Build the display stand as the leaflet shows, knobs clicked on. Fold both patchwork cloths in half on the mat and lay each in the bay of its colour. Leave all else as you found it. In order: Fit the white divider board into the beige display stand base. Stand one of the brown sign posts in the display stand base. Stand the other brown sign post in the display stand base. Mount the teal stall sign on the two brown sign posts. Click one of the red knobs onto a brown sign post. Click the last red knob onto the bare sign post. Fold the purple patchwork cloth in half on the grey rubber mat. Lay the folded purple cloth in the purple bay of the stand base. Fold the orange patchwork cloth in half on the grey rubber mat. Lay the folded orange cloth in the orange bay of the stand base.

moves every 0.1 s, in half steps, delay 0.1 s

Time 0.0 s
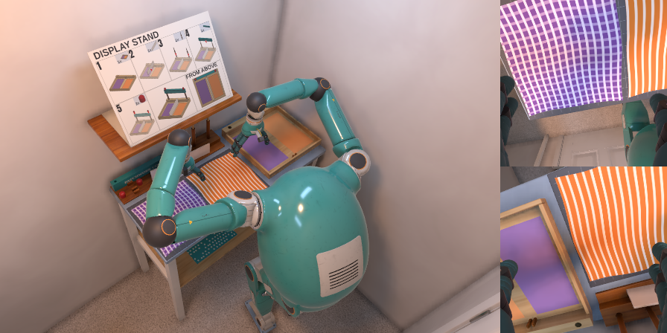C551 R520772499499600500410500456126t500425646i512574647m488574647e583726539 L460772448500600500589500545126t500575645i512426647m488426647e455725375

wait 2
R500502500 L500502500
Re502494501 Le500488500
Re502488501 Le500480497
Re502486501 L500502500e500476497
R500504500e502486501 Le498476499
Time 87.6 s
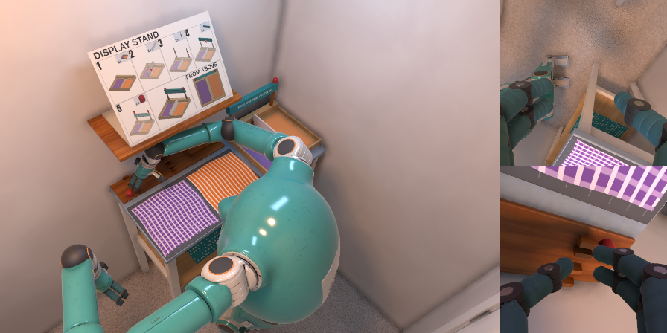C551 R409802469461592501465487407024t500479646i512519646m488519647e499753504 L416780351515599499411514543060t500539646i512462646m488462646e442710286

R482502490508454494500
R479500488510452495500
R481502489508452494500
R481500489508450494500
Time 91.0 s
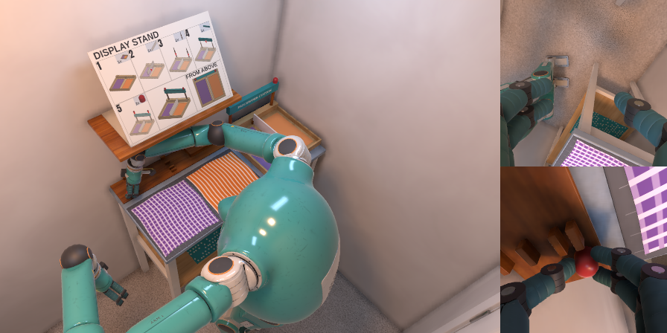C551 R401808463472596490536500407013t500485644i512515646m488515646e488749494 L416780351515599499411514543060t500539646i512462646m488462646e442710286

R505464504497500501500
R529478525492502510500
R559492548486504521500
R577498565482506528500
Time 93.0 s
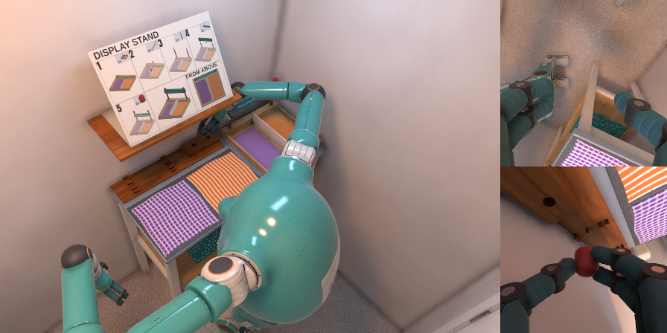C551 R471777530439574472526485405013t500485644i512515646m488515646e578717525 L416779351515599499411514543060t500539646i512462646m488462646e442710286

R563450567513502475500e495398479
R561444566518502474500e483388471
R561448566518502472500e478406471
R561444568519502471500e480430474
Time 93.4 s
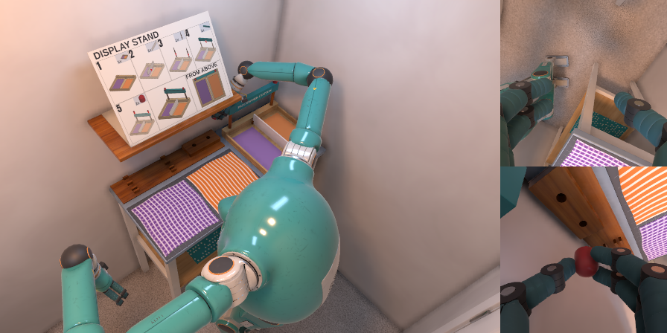C551 R483768543451585480523491403013t500485644i512515646m488515646e576699521 L416780351515599499411514543060t500539646i512462646m488462646e442710286

R558454563516502472500e486454480
R546474550514502479500
R531492532509502486500
R516506516
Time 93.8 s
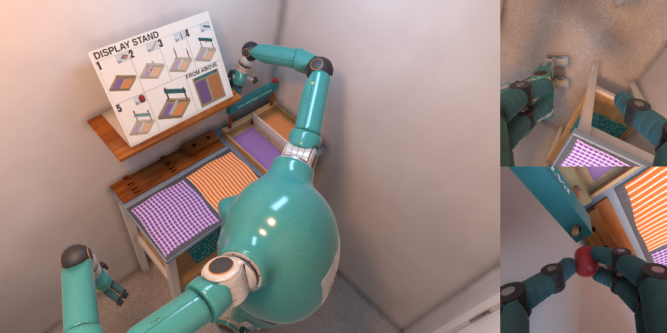C551 R497758558469595493520499402013t500485644i512515646m488515646e572688517 L416779351515599499411514543060t500539646i512462646m488462646e442710286

Rt500527486m500476488
hold
R500500500503500499500
R500500500
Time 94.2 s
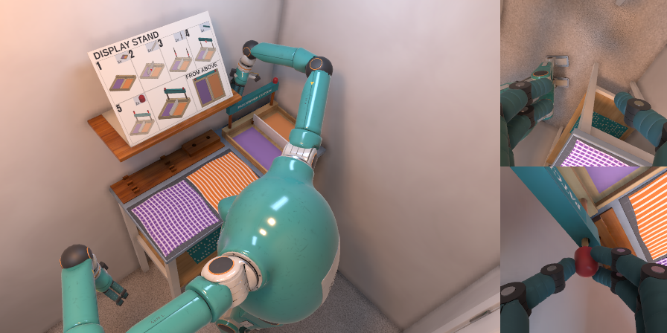C551 R498759559471596494520500402013t500485644i512515646m488515646e572688517 L416780351515599499411514543060t500539646i512462646m488462646e442710286

R500500500500500500500
R500502500
R500510500499500504500
R501520498
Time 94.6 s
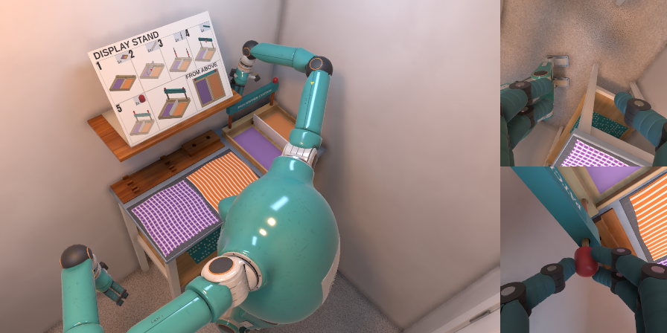C551 R498759559471596494520500402013t500485644i512515646m488515646e572688517 L416780351515599499411514543060t500539646i512462646m488462646e442710286

R500522500499500502500
R500518500
R500516500
R500518500
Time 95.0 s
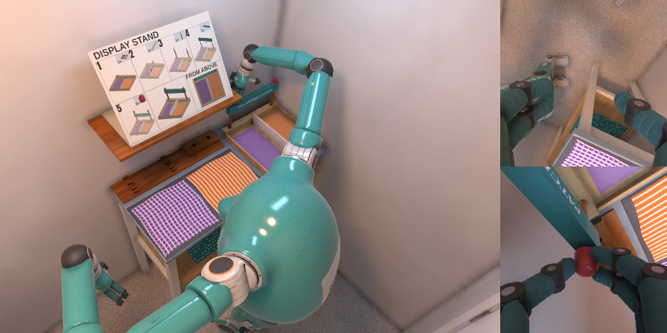C551 R498763559470595494520500402013t500485644i512515646m488515646e573690518 L416780351515599499411514543060t500539646i512462646m488462646e442710286

R500520500
R500522500
R502528501500500500500
R504534501e501510504
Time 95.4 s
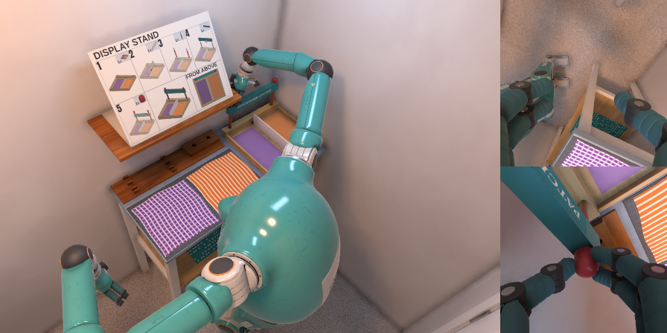C551 R497765559469595494520501402013t500485644i512515646m488515646e574693519 L417780350515599499411514543060t500539646i512462646m488462646e442710286

R506534502t500528485m500478490
hold
hold
hold
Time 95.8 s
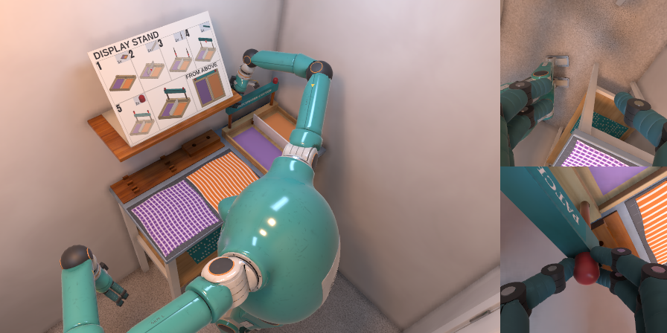C551 R497767559469595494520501402011t500486644i512514645m488514645e574694519 L417780351515599499411514543060t500539646i512462646m488462646e442710286

hold
hold
R504512499
R504504499
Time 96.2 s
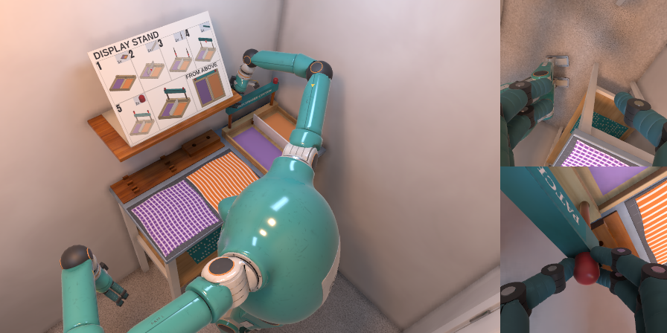C551 R497767559469595494520501402011t500486644i512514645m488514645e574694520 L417780350515599499411514543060t500539646i512462646m488462646e442710286

R503496499
R500492500
R500492500
hold
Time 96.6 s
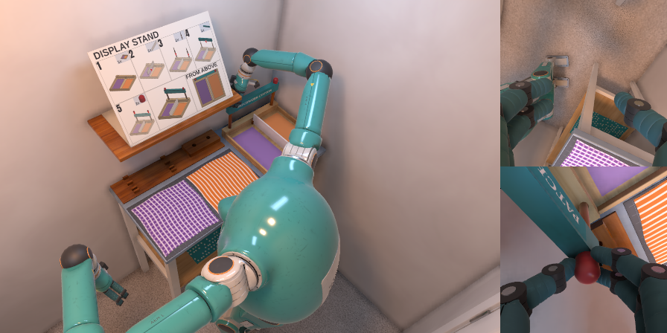C551 R498766559469595494520500402011t500486644i512515646m488514646e573692519 L416780351515599499411514543060t500539646i512462646m488462646e442710286

hold
R498498499
hold
hold
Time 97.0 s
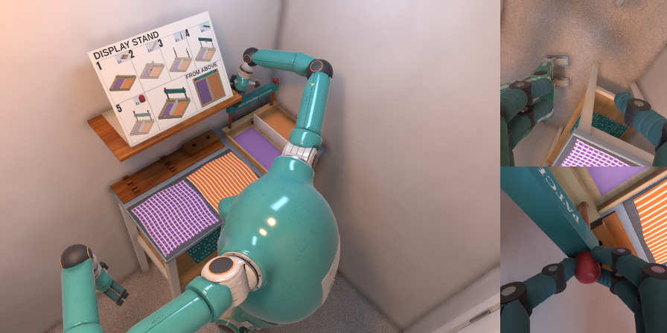C551 R498766559469595494520500402011t500486644i512515646m488514646e574692519 L416779351515599499411514543060t500539646i512462646m488462646e442710286

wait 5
Rt500526486m500477489
hold
hold
R500506500
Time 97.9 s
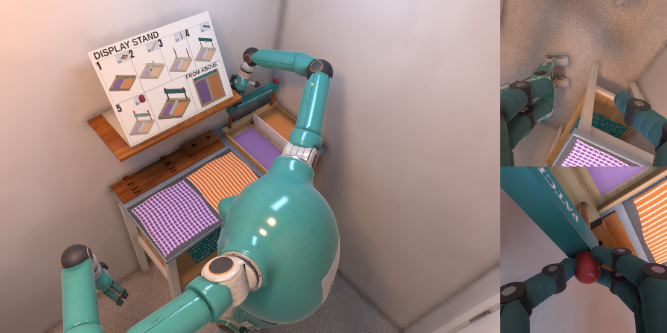C551 R498766559469595494520500402011t500486644i512515646m488514646e574692519 L416780351515599499411514543060t500539646i512462646m488462646e442710286

R500510500
R500508500
hold
hold
hold
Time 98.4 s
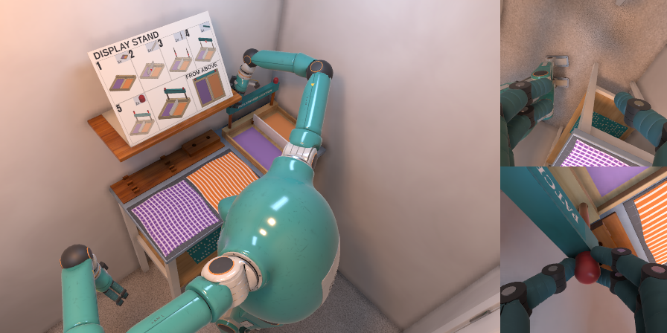C551 R498767559469595494520500402011t500486644i512515646m488514646e574693519 L416780351515599499411514543060t500539646i512462646m488462646e442710286

hold
R497504501
hold
hold
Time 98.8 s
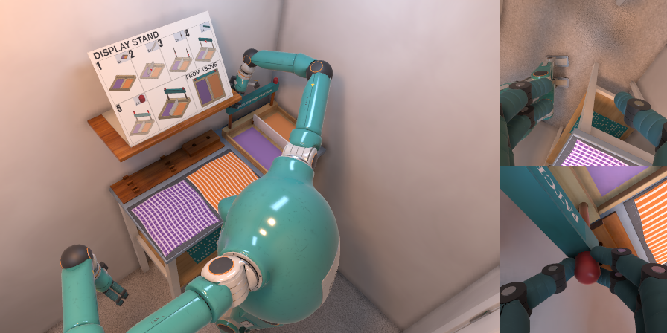C551 R498767559469595494520500402011t500486644i512515646m488514646e574693519 L416780351515599499411514543060t500539646i512462646m488462646e442710286

hold
hold
Rt500523488i500480491m500480490
Rt500511496i500491497m500490497
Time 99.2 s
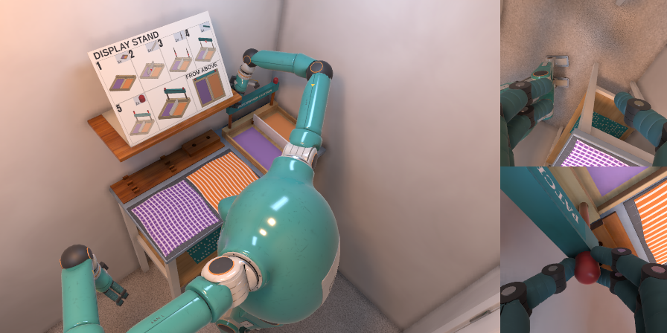C551 R498767559469595494520500402011t500486644i512515646m488514646e574694519 L416780351515599499411514543060t500539646i512462646m488462646e442710286

Rt500499500i500501500m500501500
Rt500498500i500502500m500502500
Rt500498500i500503500m500503500
Rt500497500i500504500m500504500
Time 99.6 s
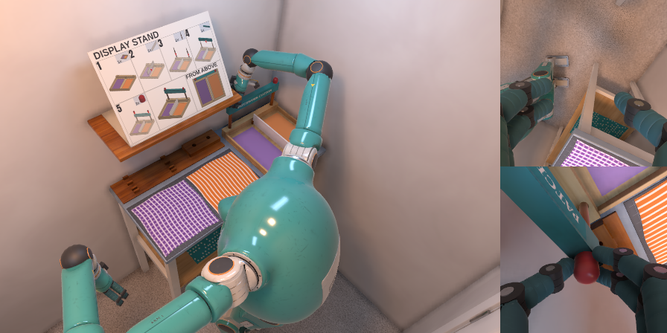C551 R498767559469595494520500402015t500484644i512517646m488515646e574694519 L416780351515599499411514543060t500539646i512462646m488462646e442710286

Rm500505500
Rt500497500i500503500
Rt500499500i500501500m500505501
R500490500501502498500
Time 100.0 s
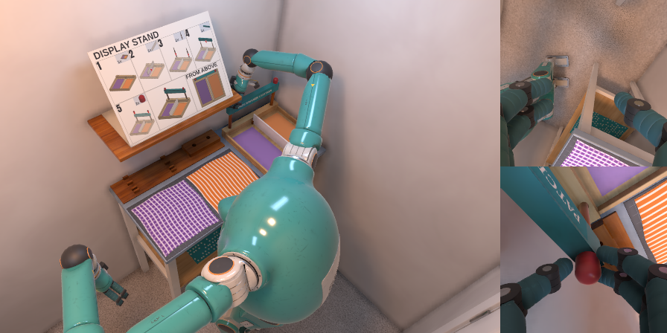C551 R498767559469595494520500402022t500481645i512521646m488518645e574694519 L416780351515599499411514543060t500539646i512462646m488462646e442710286

R502472501499504496500e491476490
R500468500501506492500t500499500
R497480501502508488500t500498500
R499488502502510488500t500497501i500501501
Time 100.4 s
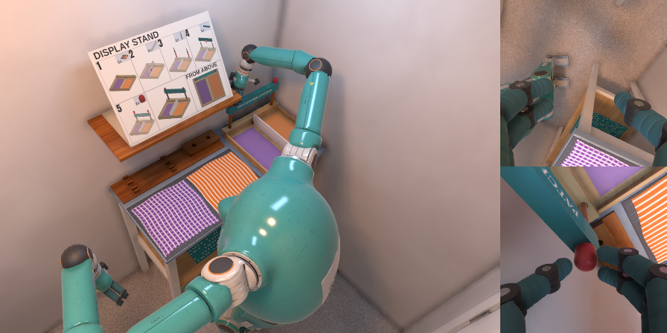C551 R498762559473596495516500401024t500480645i512521646m488521646e572690518 L416780351515599499411514543060t500539646i512462646m488462646e442710286

R499492502500510487500
R498490499501510485500
R496490499501510485500
R496490499503510486500
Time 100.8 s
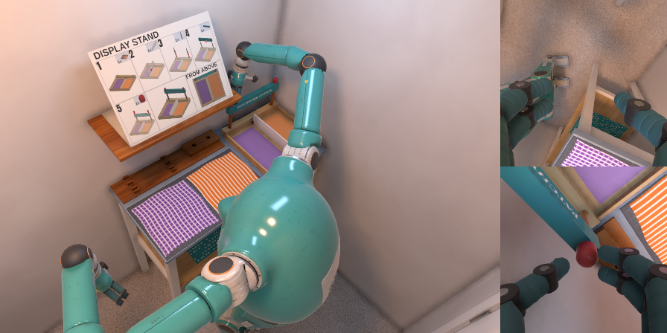C551 R498760559483599498508499400027t500478645i512522647m488521646e566685516 L416780351515599499411514543060t500539646i512462646m488462646e442710286

R498492499502510488500
R499494502501506492500
hold
R500500500
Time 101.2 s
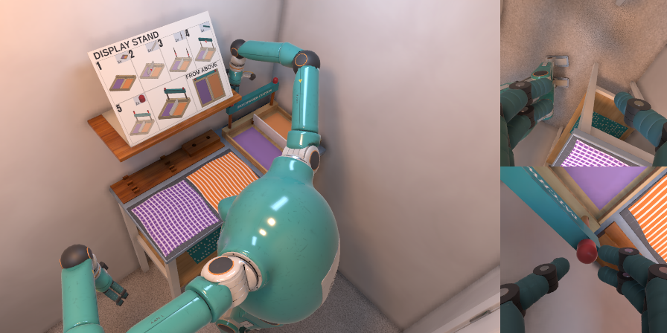C551 R498759560491600500503500400027t500477645i512522647m488521646e559682515 L416780351515599499411514543060t500539646i512462646m488462646e442710286

hold
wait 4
R500498500
hold
R500500500
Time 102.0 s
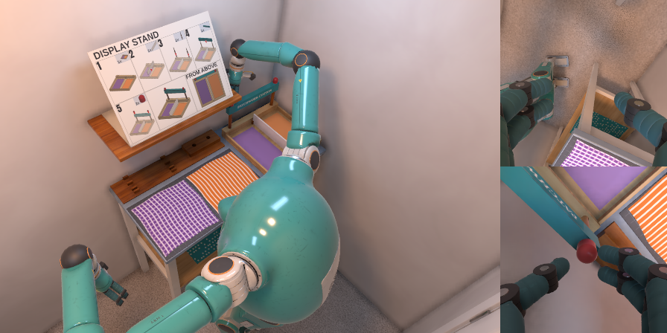C551 R498759559491600500503500400027t500477645i512522647m488521646e559681514 L416780351515599499411514543060t500539646i512462646m488462646e442710286

hold
R506506494498502499500t500494500i500506500m500506501 L501500504
R527518478494504500500t500485500i500514500m500515501 L505498521501502503500
R547530464489504500500t500485500i500515500m500516500e559518506 L509496539502502505500
R555538454487504502500t500489500m500511500e558508497 L512496551504502508500
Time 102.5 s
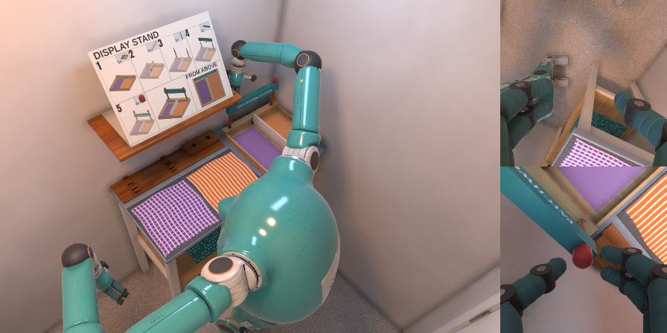C551 R500760557491600498501498400038t500472646i512527647m488527647e563682515 L417780353514599500411513543060t500539646i512462646m488462646e441711287

R555542452487504502500e541490487 L511498553504502508500
R556544443485504501500e528478480 L512500557502504507500
R561552435481502500500e521476478 L513506566502504507500
R553558428480498502500 L515512571502502507500
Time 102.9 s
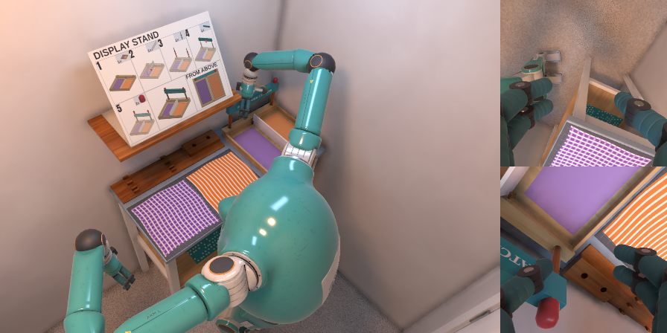C551 R512769546489599488499488401059t500461646i512537647m488537647e573681512 L419779364509600501411507545060t500539646i512462646m488462646e436713293

R538562422479494505500 L515516571500502506500
R517560415480488508500 L513520570500502506500
R497562412482482509500 L512530568498502506500
R477560415484476509500 L511534565496502505500
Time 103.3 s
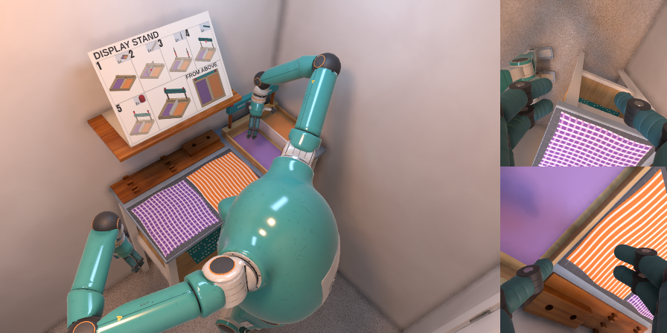C551 R520783528487595473504473404059t500461646i512538647m488537647e576681511 L422783380504600501412503547060t500539646i512462646m488462646e428718305

R462556416484472509500 L509538565496502505500
R450550421486472510500 L508542560496500505500
R441548420490470511500 L509546558495500502500e483526572
R438540419496468511500 L507546558495500502500
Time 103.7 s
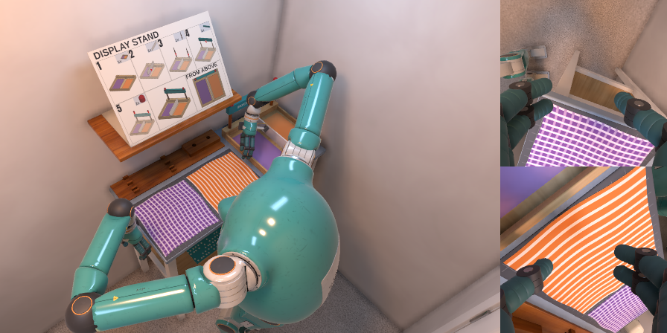C551 R512795509487590459525463410059t500461646i512538647m488537647e577695519 L424791394500600498412501548060t500539646i512462646m488462646e422726321

R433532419501468509500 L507544560494502504500
R431524418508468507500 L512538562
R429516418515468505500 L518530564497504501500
R428506415524466504500 L522516565499508502500
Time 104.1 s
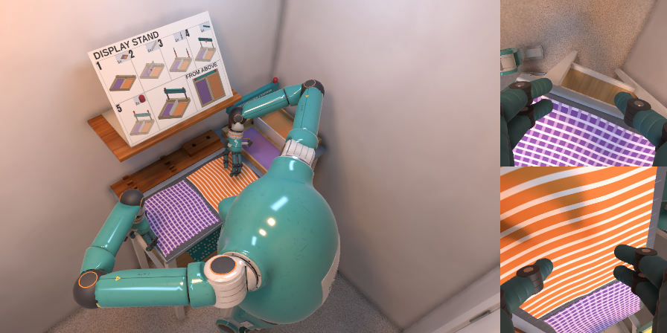C551 R498802491492590457549466420060t500461646i512538647m488537647e572723527 L426800407498600494413502548060t500539646i512462646m488462646e420732337

R426494416531466502500 L526500564503510499500
R427484419537468503500 L530486559507512498500
R427480419542470502500 L532476554510512497500
R436480429538474501500 L526474541508510496500
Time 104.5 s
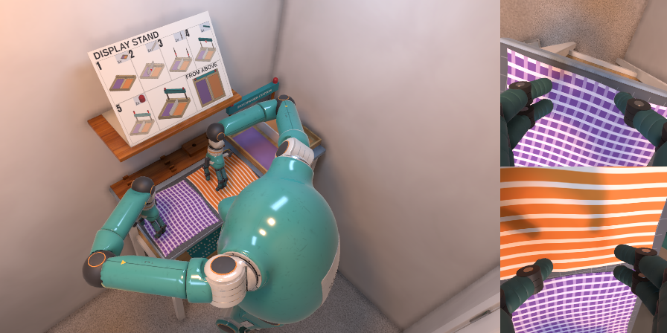C551 R482802473499597477569484429060t500461646i512538647m488538647e546744528 L432801421498600495416501555060t500539646i512462646m488462646e421734351

R448484443529478502500 L519478530505508498500
R468490465518486502500 L513486517504506499500
R488496485508494501500
hold
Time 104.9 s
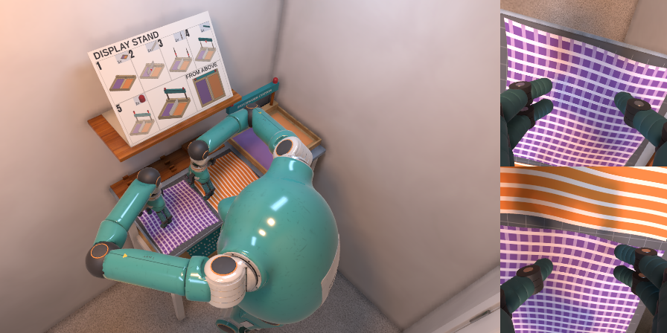C551 R471798461499600500580500440060t500461646i512538647m488538647e519749519 L436796428500600500420500560060t500539646i512462646m488462646e421733356

L500500500
hold
E510500
E534500
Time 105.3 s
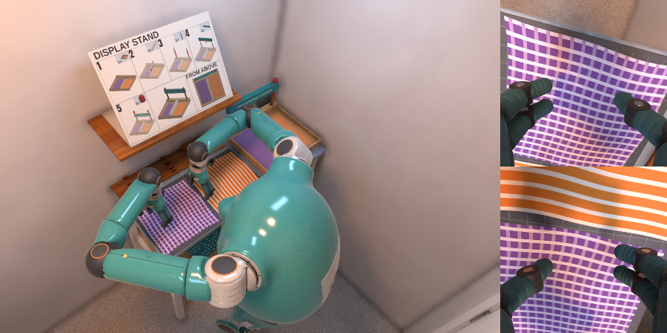C551 R471798461499600500580501440060t500461646i512538647m488538647e518749519 L436796428500600500420500560060t500539646i512462646m488462646e421733356

E568500
E599500
E620500
E623500
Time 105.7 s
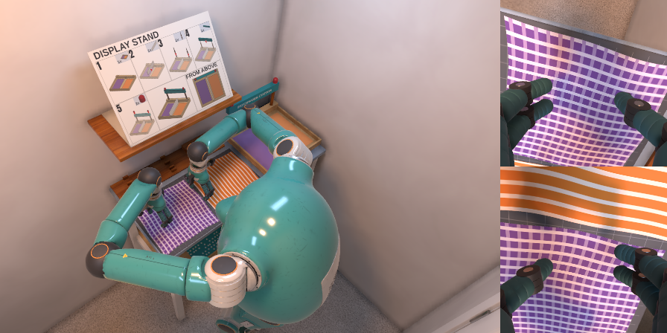C551 R471798461499600500580501440060t500461646i512538647m488538647e518749519 L436796428500600500420500560060t500539646i512462646m488462646e421733356

E611500
E582500
hold
hold
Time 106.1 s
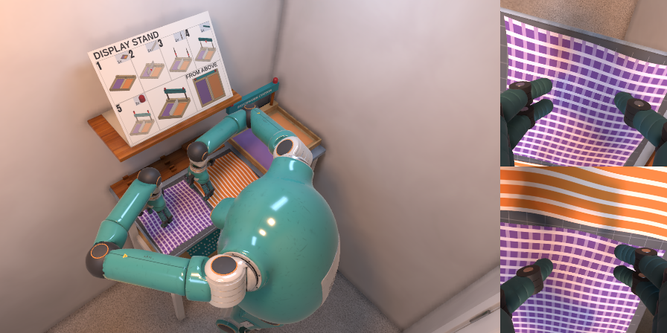C551 R471798461499600500580501440060t500461646i512538647m488538647e518749519 L436796428500600500420500560060t500539646i512462646m488462646e421733356

hold
hold
hold
hold
hold
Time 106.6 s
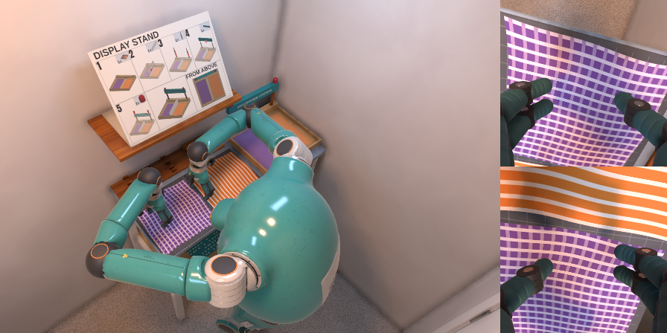C551 R471798461499600500580501440060t500461646i512538647m488538647e518749519 L436796428500600500420500560060t500539646i512462646m488462646e421733356

B500501499
B499506494
B498513486
B496519478
B495525472
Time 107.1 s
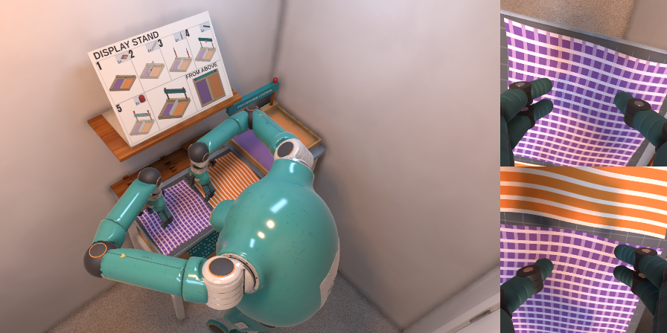C551 R472798459499600500578500438060t500461646i512538647m488538647e520749517 L436796428500600500422500562060t500539646i512462646m488462646e420733355

B495530468
B495532465
B495533464
B495532465
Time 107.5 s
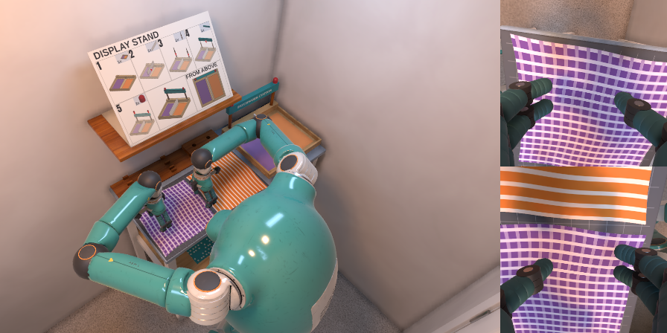C551 R476798452499600500572501430060t500461646i512538647m488538647e528749505 L437796424500600500429500570060t500539646i512462646m488462646e414733354

B496528470
B496523474
B497518480
B498511488
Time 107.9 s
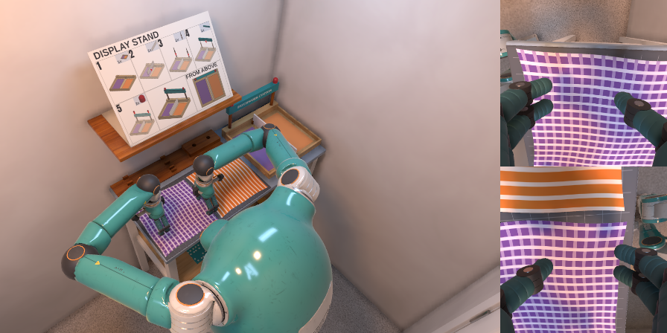C551 R478798445500600500565501424060t500461646i512538647m488538647e536749493 L437796421500600500435500576060t500539646i512462646m488462646e407733354

hold
hold
R501502507 L501502504 B500500500
R487512525 L490516510
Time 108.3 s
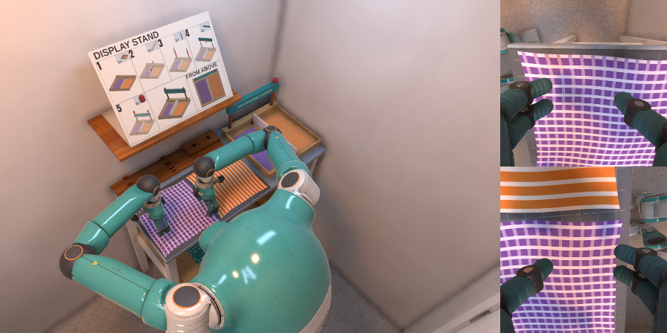C551 R478798445499600500564501423060t500461646i512538647m488538647e537749490 L437796421500600500436500577060t500539646i512462646m488462646e405733354

R472524545499498498500 L481532518499498498500
R466534560 L477540526
R467538564499498498500 L477544529499498498500
R478542543499498498500 L484546518
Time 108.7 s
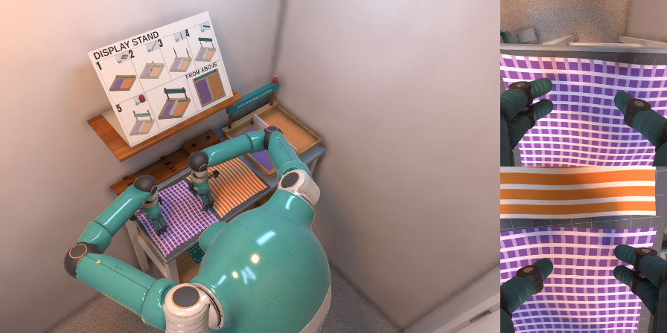C551 R471805457501600499565499424060t500461646i512538647m488538647e538749490 L432805426501600499435501576060t500539646i512462646m488462646e407737357

R489544519 L492546506
R497536505 L498538501
R498526501 L500528500
R500514500 L500514500
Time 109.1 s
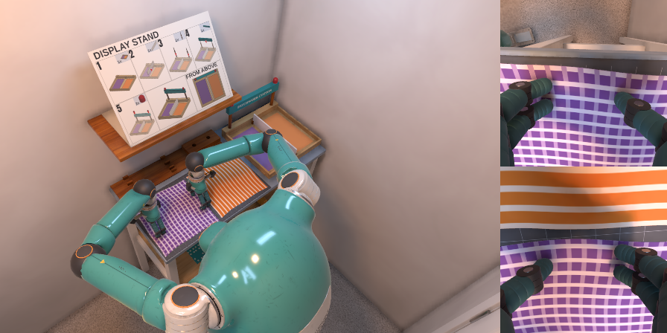C551 R470812459501600499565498424060t500461646i512538647m488538647e538752489 L431812427501600499435501576060t500539645i512462646m488462646e409741358

Li500501500
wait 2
R502508499
R502510499i500501500m500501500 Li500501501
hold
R500510500
hold
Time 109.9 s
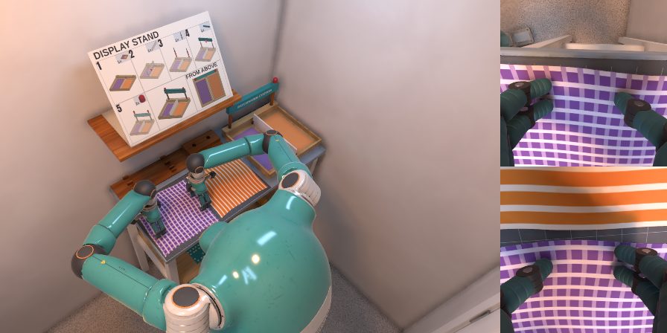C551 R470813460501600500565499424060t500461645i512538646m488538646e538753489 L431812427501600499435501576060t500539645i512462646m488462646e409741358

hold
Rt500504500i500496500m500496500 Lt500496500i500505500m500504500
Rt500505500i500495500m500495500 Lt500495500m500505500
hold
Rt500501500 Lt500499500m500505500
Ri500495500 Li500501500m500505500
Rm500495500
Rt500503500i500498500m500498500 Lt500499500m500505500
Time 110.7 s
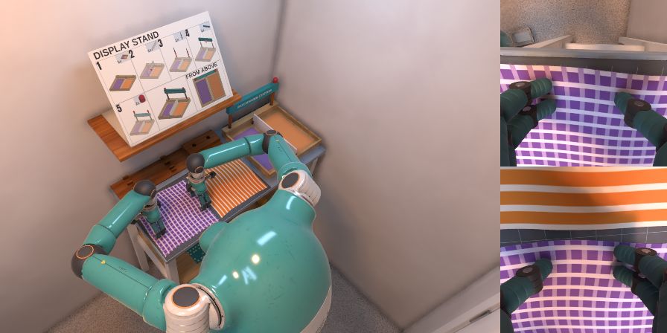C551 R470813459501600499565499424059t500460645i512537647m488537646e538753489 L431812427501600499435501576058t500539645i512462646m488465647e409741358

Rt500509499i500494499m500494499
Rt500514498i500490499m500490499
Rt500515498i500489499m500489499 Lm500501500
Rt500514498i500490499m500490499 Lt500494500i500504500m500504500
Rt500512498i500489499m500489499 Lt500489499i500508500m500508499
